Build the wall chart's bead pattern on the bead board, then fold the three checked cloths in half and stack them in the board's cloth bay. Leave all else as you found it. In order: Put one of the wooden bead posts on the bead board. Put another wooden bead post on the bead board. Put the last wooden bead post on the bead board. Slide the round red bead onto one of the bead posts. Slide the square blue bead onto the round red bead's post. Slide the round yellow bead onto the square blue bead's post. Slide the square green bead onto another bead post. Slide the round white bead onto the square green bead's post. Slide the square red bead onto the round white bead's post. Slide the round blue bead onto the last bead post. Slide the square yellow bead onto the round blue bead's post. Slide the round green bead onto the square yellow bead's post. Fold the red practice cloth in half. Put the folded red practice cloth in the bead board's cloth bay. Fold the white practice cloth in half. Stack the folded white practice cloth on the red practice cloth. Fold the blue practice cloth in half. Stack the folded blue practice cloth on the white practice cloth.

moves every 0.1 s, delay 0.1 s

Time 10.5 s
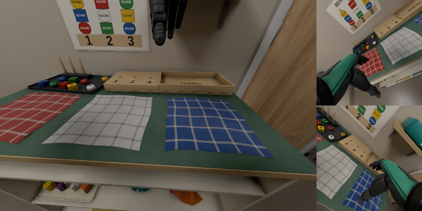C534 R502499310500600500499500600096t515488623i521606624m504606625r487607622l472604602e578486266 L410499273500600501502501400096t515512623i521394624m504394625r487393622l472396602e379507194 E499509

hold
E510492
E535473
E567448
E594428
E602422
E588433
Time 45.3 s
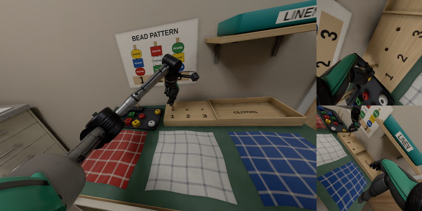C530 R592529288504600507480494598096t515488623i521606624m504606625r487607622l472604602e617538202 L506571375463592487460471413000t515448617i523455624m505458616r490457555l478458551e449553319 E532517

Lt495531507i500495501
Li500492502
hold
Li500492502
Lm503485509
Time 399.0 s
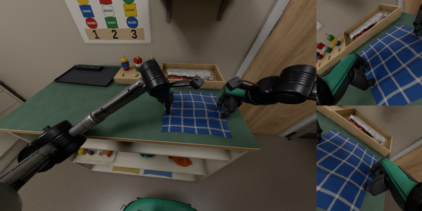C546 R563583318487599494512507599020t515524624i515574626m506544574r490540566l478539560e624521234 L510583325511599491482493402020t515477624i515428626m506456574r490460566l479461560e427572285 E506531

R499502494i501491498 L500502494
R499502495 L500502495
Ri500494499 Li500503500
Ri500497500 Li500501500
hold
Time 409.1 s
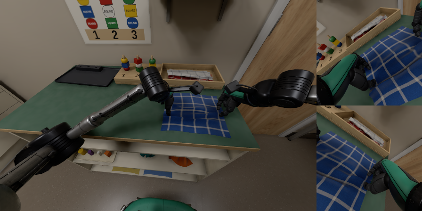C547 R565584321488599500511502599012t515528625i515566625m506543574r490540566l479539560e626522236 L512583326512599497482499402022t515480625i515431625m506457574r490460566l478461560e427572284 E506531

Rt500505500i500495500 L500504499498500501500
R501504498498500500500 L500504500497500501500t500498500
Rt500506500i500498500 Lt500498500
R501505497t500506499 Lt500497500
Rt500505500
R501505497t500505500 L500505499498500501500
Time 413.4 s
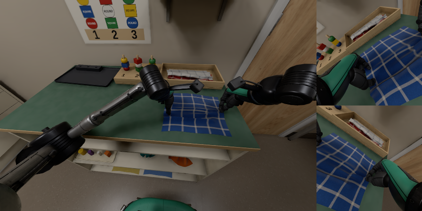C547 R565580320488599498511503599000t514548624i516557624m506545563r490542556l478542551e627522234 L512583326511599495482497402018t515477625i514430626m506457574r490460566l478461560e428572285 E506531

R500496500t504521488
R500497500
Rt503517491i504482493m500500499r499501499l500500499 L500504500
Rt502509496i502491497m500501497r499501498l500501498
Rt499494501i497504502m500498508r500498507l501498506
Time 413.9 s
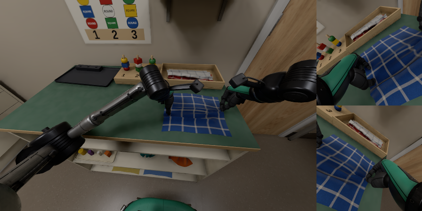C547 R565579319488599498511503599000t515547623i517556624m506545563r490542556l478542551e627522234 L512583326511599495483497402018t515477625i515430626m506457574r490460566l478461560e428572285 E506531

Ri494502502m500498513r500497511l501497510
Ri498500501
Rt500498500i500495500
Rt501502499i501494499m500500501r500500501 Li499500500
Rt502512495i502486494m500500498r500500498l500500498
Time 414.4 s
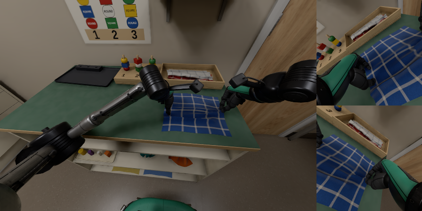C547 R565579319488599498511503599000t514542624i517557626m506543574r490540566l479539560e627522234 L512583326511599495483497402018t515477625i515431625m506457574r490460566l478461560e428572285 E506531

Rt503521490i504479489m500500497r500500497l501500497
Rm500500497 Li500499500
Rt502511496i502490496m500500497r500500497l501501497
Rt502500500i501499500m500500497r500500497
Rt502499500i501500500m500500497l500500498
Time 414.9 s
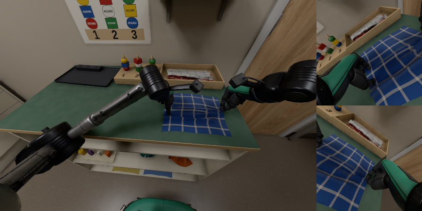C547 R565579319488599498511503599000t513545622i516553625m507544571r490540563l479539557e627522234 L512583326511599495483497402018t515477625i515430625m506457574r490460566l478461560e428572285 E506531

Rr500500498l500500498
Rt501495500i500504500m500499500r500501500l501500500
Rt500486501i498512501m500500504r500500503l500500502 L500503499
Rt500480501i498517501m500500506r500500504
Ri498514501m500500502
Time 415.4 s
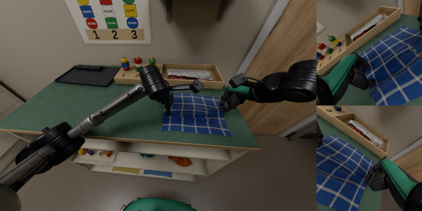C547 R565579319488599498511503599000t515538623i517558625m507543569r490540561l479540555e627522234 L512583326511599495483497402018t515477625i515430625m506457574r490460566l478461560e428572285 E506531

Rm500500502r500500502l500500502
Rt500497500r500500502
Rr500500502l500500502
Li499500501
Rt500501500
hold
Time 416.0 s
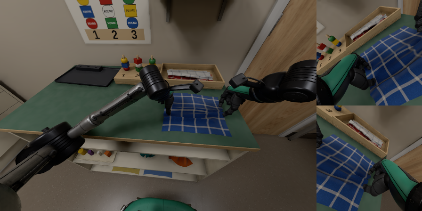C547 R565579319488599498511503599021t515522624i515572626m507543574r490540566l478540559e627522234 L512583326511599495483497402018t515477625i515430625m506457574r490460566l478461560e428572285 E506531

Rl501499501
hold
Li500499500
hold
hold
hold
hold
hold
hold
hold
hold
hold
Li501500500
hold
hold
hold
hold
Li499500500
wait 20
Li500500501
hold
hold
hold
hold
Li500499500
Li500499499
hold
hold
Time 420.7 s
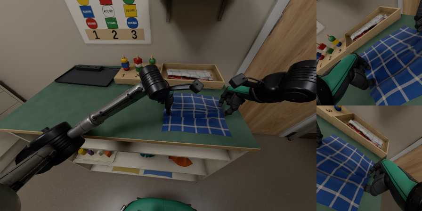C547 R565579319488599498511503599020t515523624i515572626m507543574r490540566l479539560e627522234 L512583326511599495483497402018t515477625i515430626m506457574r490460566l478461560e428572285 E506531

hold
hold
hold
Li500500501
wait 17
L500502500
Li499500500
hold
hold
hold
hold
L500502500
hold
hold
Li500501500
hold
L500501500
hold
hold
Li501500500
hold
hold
hold
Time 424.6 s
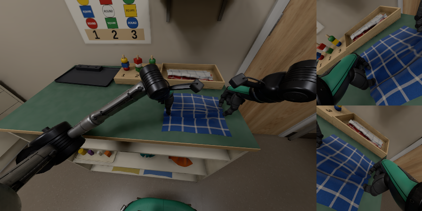C547 R565579319488599498511503599020t515523624i515572626m507543574r490540566l479539560e627522234 L512583326511599494483496402018t515477625i515430625m506457574r490460566l478461560e428572285 E506531

Li499500500
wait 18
Li500499501
hold
hold
hold
hold
Li500499500
hold
hold
Li500499500
hold
hold
Li500499500
hold
hold
Li500499500
Lt500497500i500503500
Lt501493499i501506499l500500499
Lt500499500i500501500l501500500
Lt500496499i500505499
Lt501488497i502513497m500500498r500499498l500500498
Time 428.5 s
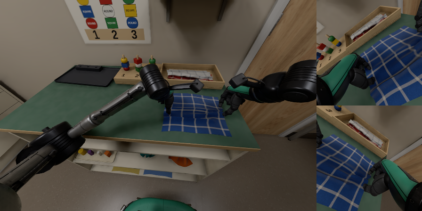C547 R565579319488599498511503599020t515523624i515572626m507543574r490540566l479539560e627522234 L512583326511599494483496402013t515472624i516432625m506457574r490460566l478461559e428572285 E506531

Lt500501500i500501500m500500501r500499500l500501500
Lr500500501l500500501
Lt499507502i498493502l500500501
Li498494502
L500500500i498495501
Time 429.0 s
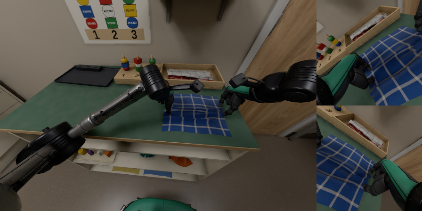C547 R565579319488599498511503599020t515523624i515572626m507543574r490540566l479539560e627522234 L512583326511599494482496402011t515473624i516436625m506457574r490460566l479461560e428572285 E506531

Li498495501
Lt500498500i499499501
Lt500496499i500501500r500500499
Lt500491498i501507498m500500498r500500498l501500499
Lt501488497i502510497m500500497r500500497l501500497
Lt501492498i501507498m500500497r500500497
Lt500496499m500500497r500500497l501500497
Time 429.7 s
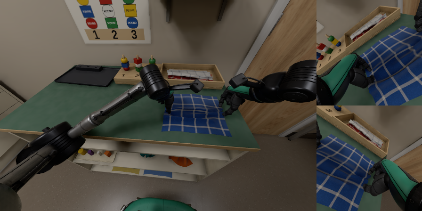C547 R565579319488599498511503599020t515523624i515572626m507543574r490540566l479539560e627522234 L512583326511599494482496402003t515466623i516440624m506457573r490460565l479461558e428572285 E506531

L500501500t500499500i499499501m500500497r500500497l500500498
Lt500501501i499497501m500500497r500500497l500500498
Lr500499498l500499499
Lm500499499
Lm500500501r499499501l500500501
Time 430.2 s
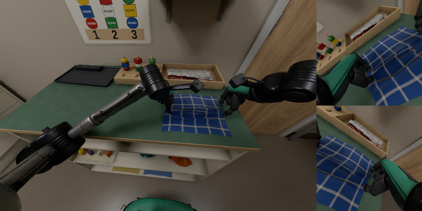C547 R565579319488599498511503599020t515523624i515572626m507543574r490540566l479539560e627522234 L512583326511599494482496402002t515466624i516441624m506457569r490460561l479461555e428572285 E506531

Lt500501500i500499501m500500502r499500502l500500502
Lt500498499i500501500
L500501500t501494498i501506498m500499500r500499500l501500500
Li501506498m500500497r500499497l500499498
Lt501494499
Lt501493498i501506498m500500497l500500498
Lt500495499i500504499m500500497r500499497l500499498
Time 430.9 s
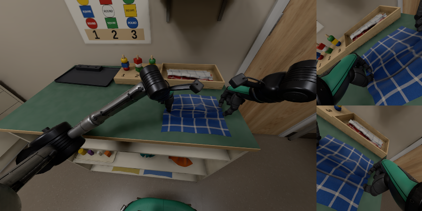C546 R563579318488599498512503599020t515523624i515572626m507543574r490540566l479539560e624522232 L510584325511599494482496402000t516462622i517444623m506456568r490459560l478459554e426572284 E506531

Lt500497499i500502500m500500497
Lt500499500i500499501m500499497l500499498
Lt500501501i500498501m500499499
Lt500498500i500501500m500500502r500500501l501501501
Lt501489496i502510496
L500501499501500500500t502480492i503519492m500500501l501501501
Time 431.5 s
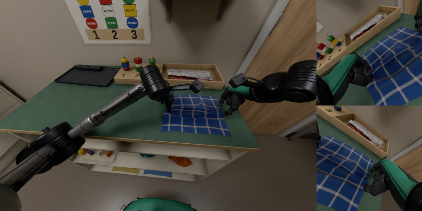C547 R565579319488599498511503599020t515523624i515572626m507543574r490540566l479539560e627522234 L512583326511599494482496402000t516461623i517444624m507456564r490458557l478458552e428572284 E506531

Lt502480491i503519491m500499499r500500499l500500499
Lm500499498r500499498
Lt500480491i500519491
Lm500500498l500499499
hold
Lt501479491
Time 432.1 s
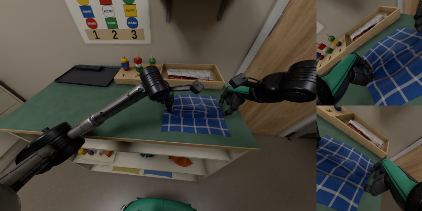C547 R565579319488599498511503599020t515523624i515572626m507543574r490540566l479539560e627522234 L512583326511599495482497402000t517460623i518446624m507455563r490457557l478458551e428572284 E506531

hold
Li502520491
Lr500500499
L500499500
L500498500i502520490
L500496500501500500500t501478490
L500493500
L500491500502500500500
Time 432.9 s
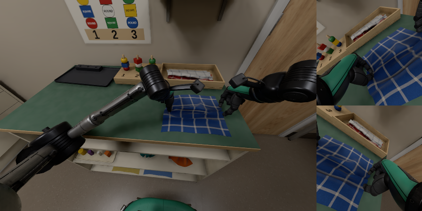C546 R563579318488599498512503599020t515523624i515572626m507543574r490540566l479539560e624522232 L510582325511599496482498402000t517460623i518447624m507455563r490457556l478458551e426572284 E506531

L500491500502500500500
L500491500502500500500
L500490499502500499500
L500491499502500499500
L499492499502500500500
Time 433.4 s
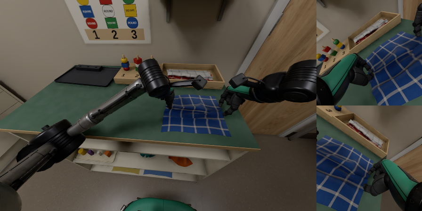C547 R565579319488599498511503599020t515523624i515572626m507543574r490540566l479539560e627522234 L512577326512599499483501402000t516460623i518446624m507455563r490457556l478458551e428570286 E506531

L499494500502500500500
L500496500
L500498500501500500500
hold
hold
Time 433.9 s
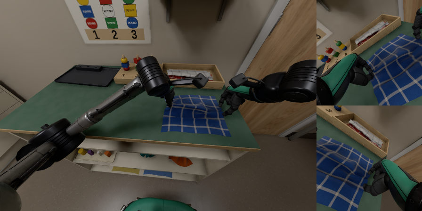C547 R565579319488599498511503599020t515523624i515572626m507543574r490540566l479539560e627522234 L512575326512599502483504402000t516460623i518446624m507455563r490457556l478458551e428570286 E506531

hold
hold
hold
hold
hold
